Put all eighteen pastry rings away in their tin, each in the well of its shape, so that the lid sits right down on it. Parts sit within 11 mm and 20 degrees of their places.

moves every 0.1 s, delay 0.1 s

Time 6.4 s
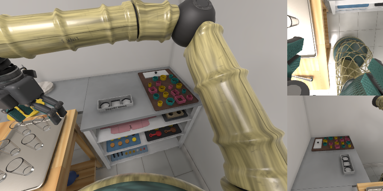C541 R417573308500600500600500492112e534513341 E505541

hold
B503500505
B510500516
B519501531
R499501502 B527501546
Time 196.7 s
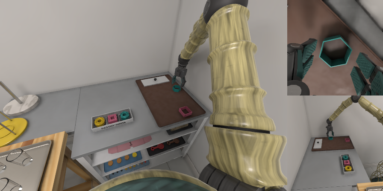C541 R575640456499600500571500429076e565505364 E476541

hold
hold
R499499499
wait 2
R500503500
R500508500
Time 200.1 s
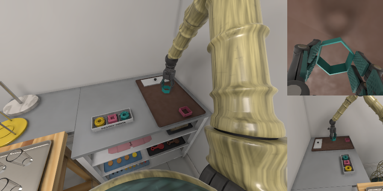C541 R544633433500600501589500454064e553488352 E476541

R456498467499487501500
R456499468500487501500
R456499468500487500500
R456499468499487500500
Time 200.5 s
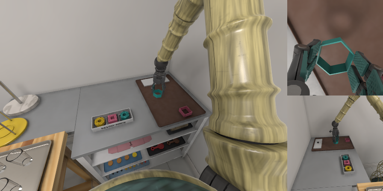C541 R525632418500600501596500473064e544482345 E476541

R456499468499488500500
R456500467499488501500
R456501467500487501500
R457501468500487501500
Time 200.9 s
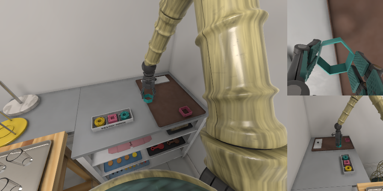C541 R503633402500600501600500494064e531477338 E476541

R457502468499487500500
R457502469500487500500e480497491
R457503468500487501500e481498491
R457503468499488501500e478499490
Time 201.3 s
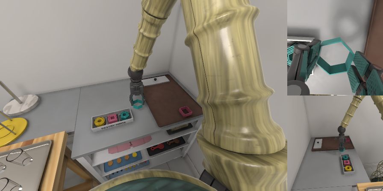C541 R486634389501600501599499512064e523476334 E476541

R459504470499488501500e477501492
R461506473500489501500e478502493
R472507480500492500500e483504497
R484507488500495500500e490504500
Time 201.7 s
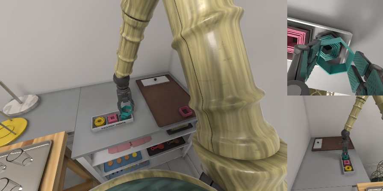C541 R469636377500600500596500529064e512476330 E476541

R493504495e497503502
Re500501501
hold
hold
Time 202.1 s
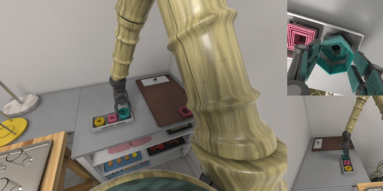C541 R466638374500600500595500532064e509477330 E476541

hold
hold
R501501500
R501501501
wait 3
